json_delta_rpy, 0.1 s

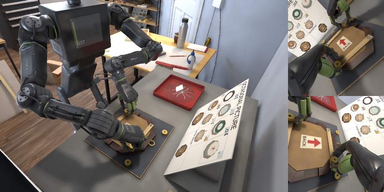R 596 -182 54, 0 0 -100, 41 91 0, 28, tips 15 25 124, 23 68 126, 6 69 125, -10 40 66, -21 39 59. L 436 -62 55, 0 -1 -100, -100 6 0, 28, tips 15 -26 125, 24 -68 125, 6 -69 126, -10 -40 66, -21 -39 59. Base. Camera 879 -453 632, -50 59 -64, 74 67 4

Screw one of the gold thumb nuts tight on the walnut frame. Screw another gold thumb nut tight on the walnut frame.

{"right": {"position": {"x": 0.4, "y": 0.4, "z": -0.8}, "rotation": {"roll": 0.0, "pitch": 0.1, "yaw": 8.1}}, "left": {"position": {"x": -0.1, "y": -0.1, "z": -0.6}, "rotation": {"roll": 0.1, "pitch": 0.0, "yaw": 8.8}}}
